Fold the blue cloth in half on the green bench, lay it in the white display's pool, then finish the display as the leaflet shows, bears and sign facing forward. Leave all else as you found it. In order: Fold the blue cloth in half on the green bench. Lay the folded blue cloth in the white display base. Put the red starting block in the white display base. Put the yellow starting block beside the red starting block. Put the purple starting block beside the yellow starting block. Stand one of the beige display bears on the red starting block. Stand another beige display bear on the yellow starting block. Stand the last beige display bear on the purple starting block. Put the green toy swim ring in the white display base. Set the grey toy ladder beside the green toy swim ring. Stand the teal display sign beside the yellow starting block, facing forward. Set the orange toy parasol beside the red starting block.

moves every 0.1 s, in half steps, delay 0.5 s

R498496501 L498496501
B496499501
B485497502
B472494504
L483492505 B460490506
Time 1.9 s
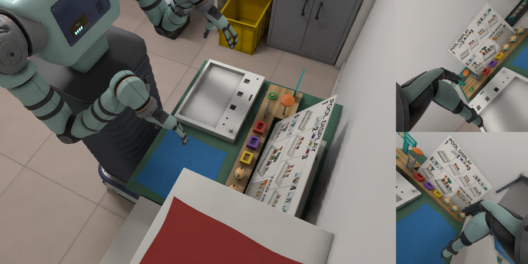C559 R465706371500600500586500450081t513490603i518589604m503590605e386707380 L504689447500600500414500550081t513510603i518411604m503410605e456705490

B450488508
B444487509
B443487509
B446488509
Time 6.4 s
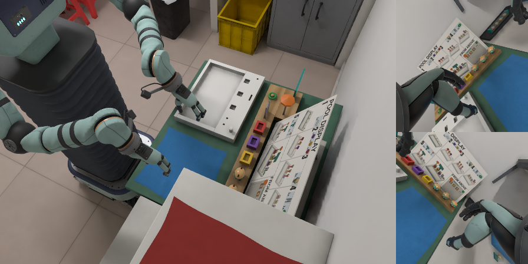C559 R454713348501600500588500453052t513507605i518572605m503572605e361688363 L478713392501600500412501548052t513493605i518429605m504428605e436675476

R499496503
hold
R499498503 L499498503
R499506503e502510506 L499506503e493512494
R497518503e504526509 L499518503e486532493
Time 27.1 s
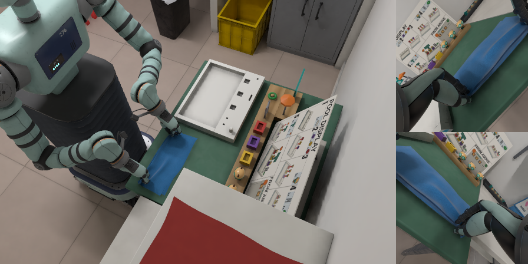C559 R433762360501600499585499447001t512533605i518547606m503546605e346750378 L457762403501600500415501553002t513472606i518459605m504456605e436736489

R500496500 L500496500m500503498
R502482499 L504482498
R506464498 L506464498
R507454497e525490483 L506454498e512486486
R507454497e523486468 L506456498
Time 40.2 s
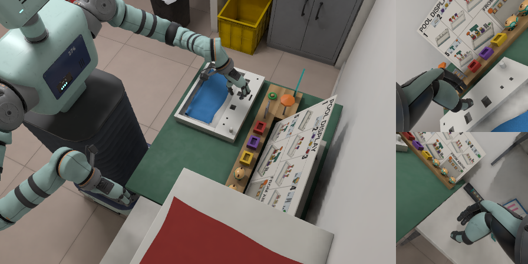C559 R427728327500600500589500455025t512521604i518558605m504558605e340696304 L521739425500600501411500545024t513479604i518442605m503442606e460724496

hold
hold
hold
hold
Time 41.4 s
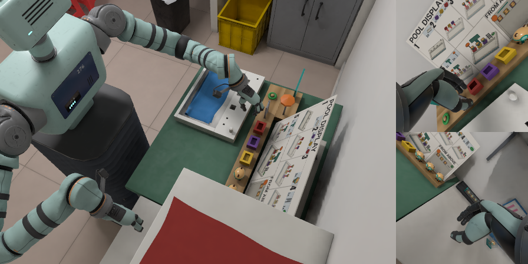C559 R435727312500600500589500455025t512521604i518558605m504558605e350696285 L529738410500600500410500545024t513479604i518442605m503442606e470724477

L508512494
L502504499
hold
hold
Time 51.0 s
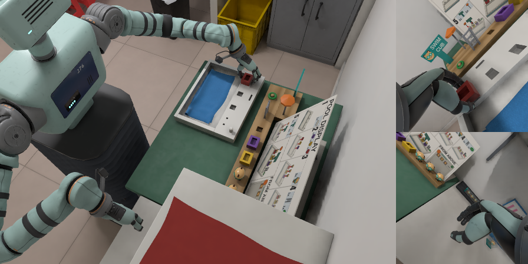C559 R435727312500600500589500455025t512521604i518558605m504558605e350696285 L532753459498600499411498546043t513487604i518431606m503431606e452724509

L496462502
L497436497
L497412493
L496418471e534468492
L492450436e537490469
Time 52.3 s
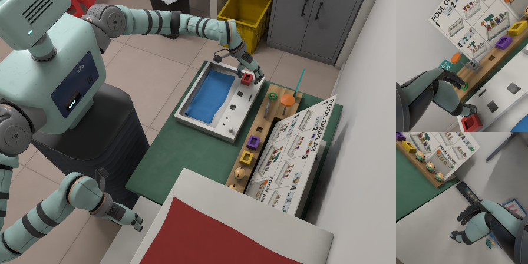C559 R435727312500600500589500455025t512521604i518558605m504558605e351696285 L530735443498600500411498545050t513492604i518429606m504429606e464717502

L487508399
L488506401499500498500
L487506399499498498500
L487508399
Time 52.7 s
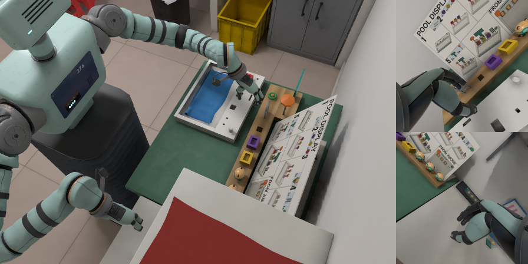C559 R435727312500600500589500455025t512521604i518558605m504558605e350696285 L528737417499600500410499544050t513492604i518429606m504429606e470720485

L489514413
L492528440
L495532467
L498522490
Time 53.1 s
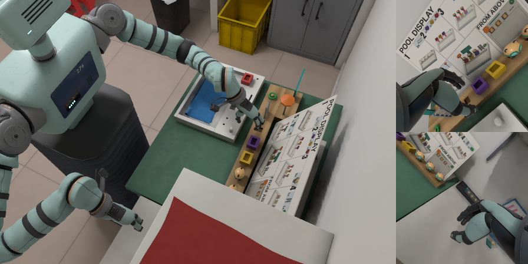C559 R435727312500600500589500455025t512521604i518558605m504558605e350696285 L526739394499600501410499544050t513492604i518429606m504429606e473721466

L499512503
hold
hold
hold
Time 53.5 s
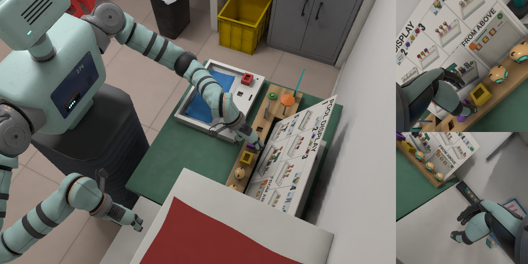C559 R435727311500600500589500455025t512521604i518558605m504558605e350696285 L524744374500600501410499543050t513492604i518429606m504429606e473719450

hold
hold
hold
hold
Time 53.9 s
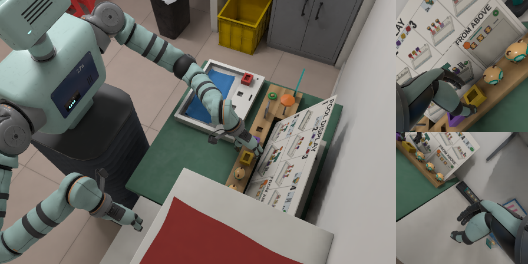C559 R435727312500600500589500455025t512521604i518558605m504558605e350696285 L524747373500600500410500543050t513492604i518429606m504429606e472720449

L500498504
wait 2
L499496503
hold
L499498503
L498508501
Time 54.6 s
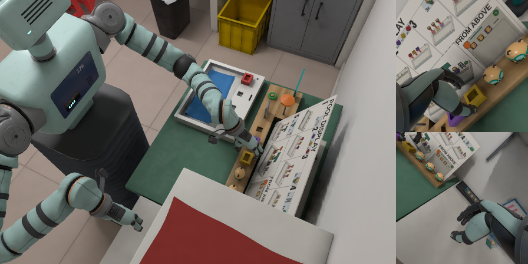C559 R435727312500600500589500455025t512521604i518558605m504558605e350696285 L524747373500600500410500543050t513492604i518429606m504429606e472720449

L497518499
L497524499
L498528501
L499522503
L499512503
L499504503
hold
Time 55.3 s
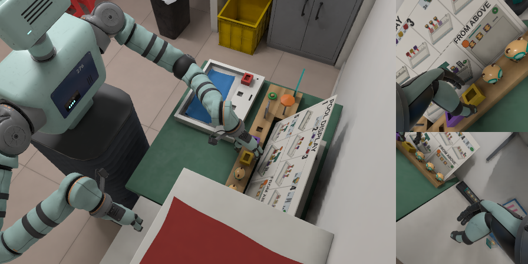C559 R435727312500600500589500455025t512521604i518558605m504558605e350696285 L524750373500600500410500543050t513492604i518429606m504429606e472721449

hold
Lt500497500i500502500m500503500
Lt500495500i500504500m500505500
Lt500495500i500504500m500505500
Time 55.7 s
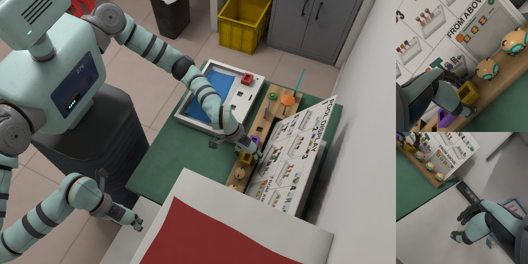C559 R435727312500600500589500455025t512521604i518558605m504558605e350696285 L524755373500600500410500543050t513492604i518429606m504429606e471722449

Lt500495500i500505500m500506500
Lt500496500i500505500m500506500
Lt500496500i500505500m500506500
Lt500496500i500506500m500501499
Lt500496500i500501500
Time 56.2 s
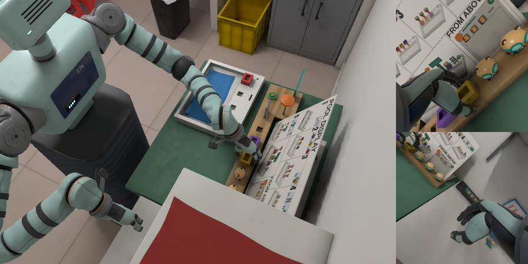C559 R435727312500600500589500455025t512521604i518558605m504558605e350696285 L524755372500600500410500543044t513489604i518432606m504432606e471722450

Lt500496500
Lt500498499i500504499m500503499
Lt500493498i500509498m500506499
Lt500488498i499512498m500507499
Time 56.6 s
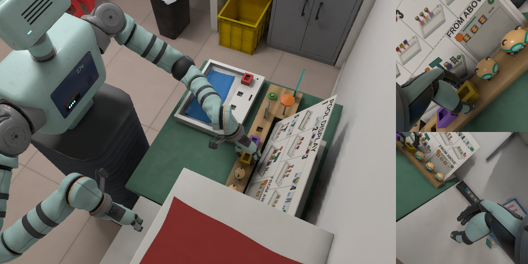C559 R435727312500600500589500455025t512521604i518558605m504558605e350696285 L524755372500600500410500543035t513485604i518437606m504437606e471722450

L498494501t501488498
L497474503
L497452508
L498440531
L499440559t501487497i500509498
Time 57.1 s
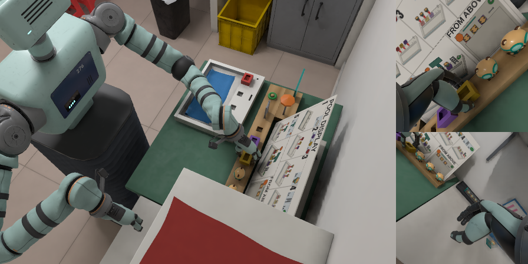C559 R435727312500600500589500455025t512521604i518558605m504558605e350696285 L524755372500600500410500543033t513483604i518438605m504437605e471722450

L501458584
L502482601e501510584
L503496608e496508593
L501498608500502500500
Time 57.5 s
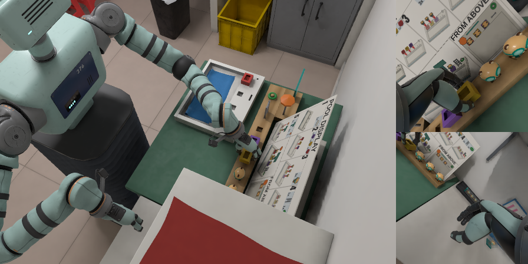C559 R435727312500600500589500455025t512521604i518558605m504558605e350696285 L524750373500600500410500543031t513483604i517439606m504438605e471721450

L500496607
L500498607
L500498607
L500498607
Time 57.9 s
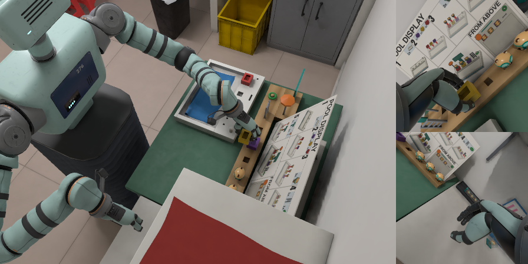C559 R435727312500600500589500455025t512521604i518558605m504558605e350696285 L524742386500600500410501543031t513483604i517439606m504439605e472723464

L502500606503502501500
L502504601
L500514581
L498524557e468506531
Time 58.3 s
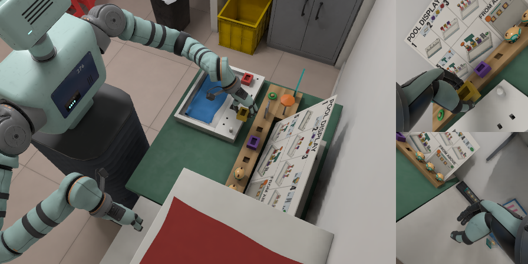C559 R435727312500600500589500455025t512521604i518558605m504558605e350696285 L524742413501600499410501544031t513483604i518439606m504439605e468724484

L497522529
L498516510
hold
L500500500
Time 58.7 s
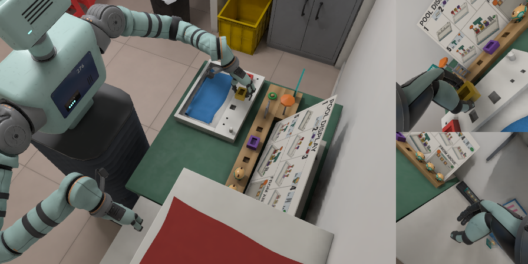C559 R435727312500600500589500455025t512521604i518558605m504558605e350696285 L524742435501600500411501545031t513483604i518439606m504439605e460721503

hold
hold
hold
hold
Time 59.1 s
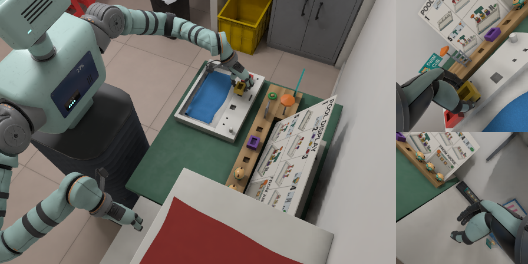C559 R435727312500600500589500455025t512521604i518558605m504558605e350696285 L524747443500600500411500545031t513483604i518439606m504439605e455722507

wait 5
L497496499
hold
hold
Lt500487497m500504499
hold
L498498501
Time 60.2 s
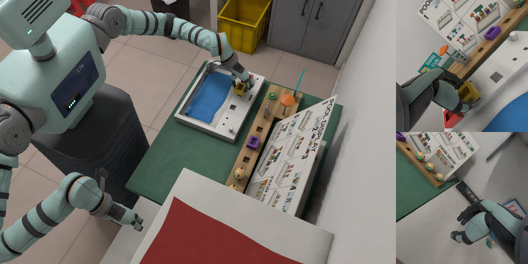C559 R435727312500600500589500455025t512521604i518558605m504558605e350696285 L524748443500600500411500545031t513483604i518439606m504439605e455722507

L500504500499502503500
L502510499500504504500
L502510499502504504500
L500512500
L498514501
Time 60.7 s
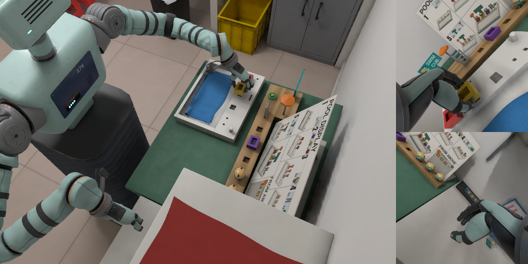C559 R435727312500600500589500455025t512521604i518558605m504558605e350696285 L524748443500600500411500545031t513483604i518439605m504439605e455722507

L496516502
hold
hold
L498498501
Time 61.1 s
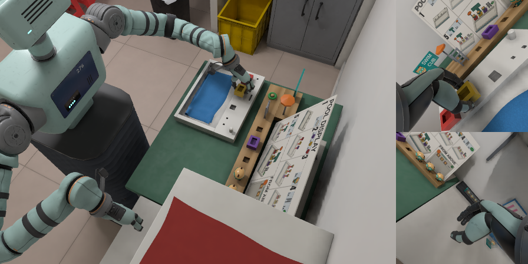C559 R435727312500600500589500455025t512521604i518558605m504558605e350696285 L525750443498600501412498547031t513483604i517440605m504439605e456722506

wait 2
Lt500493499i500504499m500502500
Lt500501500i500501500m500501500
Li500499500m500499500
Lt500502500i500498500m500498500
Lt500502500i500498500m500497500
Lt500502500i500497500m500497500
Lt500507500i500492500m500493500
Lt500506500
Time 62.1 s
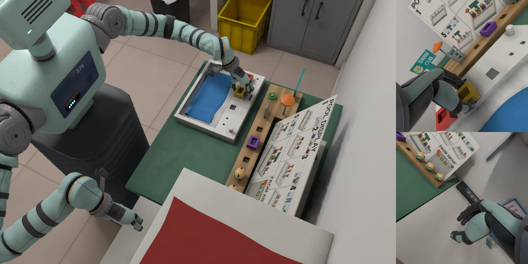C559 R435727312500600500589500455025t512521604i518558605m504558605e350696285 L524753443498600501412498547034t512485604i518439605m504438605e455723506

Lm500495500
hold
hold
Lt501500500
L498486501
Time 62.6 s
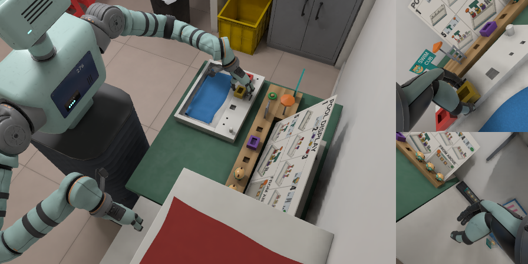C559 R435727312500600500589500455025t512521604i518558605m504558605e350696285 L524753443498600501412498547043t512489604i518433606m503433606e455724506

L498466501
L499440498
L498416496
L501416482
L505436456
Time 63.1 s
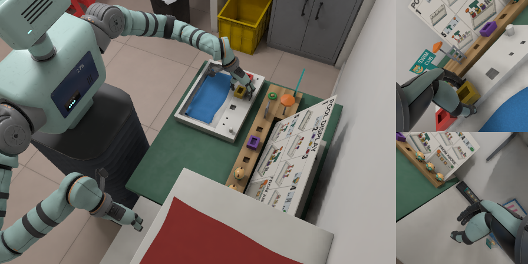C559 R435727312500600500589500455025t512521604i518558605m504558605e350696285 L524753443498600501412498547050t512492604i518430605m503430605e455724506

L507466430499498498500e544498444
L509494414e536516426
L507510405499498498500
L507516404
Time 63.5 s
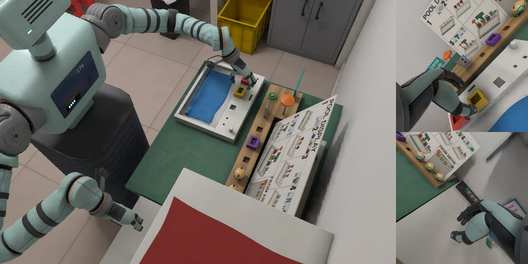C559 R435727312500600500589500455025t512521604i518558605m504558605e350696285 L524739442498600501412498547050t513492604i518430605m503430605e459718507

L507518405497498499500
L509516405497496499500
L508516403
L508516403498498496500
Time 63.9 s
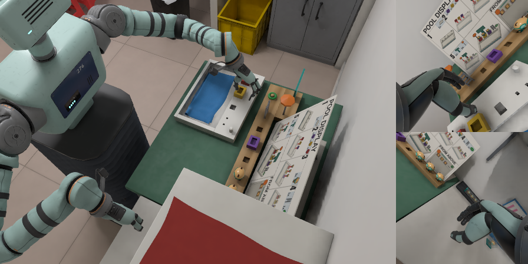C559 R435727312500600500589500455025t512521604i518558605m504558605e351696285 L527734426498600501411498546050t513492604i518430605m503430605e468716497

L505524420
L502534449
L501534476499500498500
L499524494
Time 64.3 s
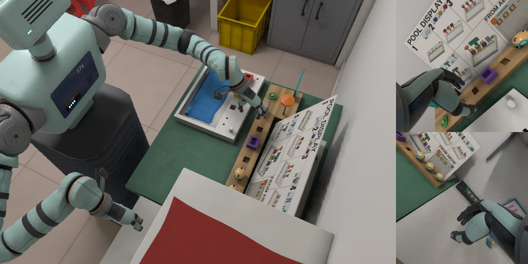C559 R435727312500600500589500455025t512521604i518558605m504558605e350696285 L529738404498600500410498544050t513492604i518430605m503430605e474718478

L500512500
hold
L499498503
hold
